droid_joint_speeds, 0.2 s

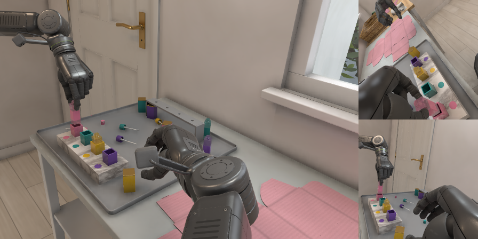R joints 57 78 -54 114 147 -38 -41, 431 -184 158, -9 71 -70, 66 57 50, 36, tips 15 21 124, 21 72 125, 4 72 125, -12 73 122, -28 75 109. L joints 107 59 -95 103 123 -66 -52, 458 195 131, 0 -1 -100, 0 100 -1, 6, tips 16 -32 124, 15 -62 125, 7 -45 63, -10 -42 56, -22 -41 51. Torso joints 185. Base. Camera 149 -551 472, 62 65 -44, 74 -68 5

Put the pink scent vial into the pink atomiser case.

[0.00, 0.00, 0.00, 0.00, 0.00, 0.00, 0.00, 0.62, 0.000, 0.000, 0.000, 0.000, 0.000, 0.000, 0.000, 0.000, 0.000, 0.000, 0.000, 0.000, 0.000, 0.000, 0.000, -0.04, 0.02, -0.01, 0.04, -0.05, 0.07, 0.01, 1.00, 0.000, 0.000, 0.000, 0.000, 0.000, 0.000, 0.000, 0.000, 0.000, 0.000, 0.000, 0.000, 0.000, 0.000, 0.000, 0.000, 0.000, 0.000, 0.00]
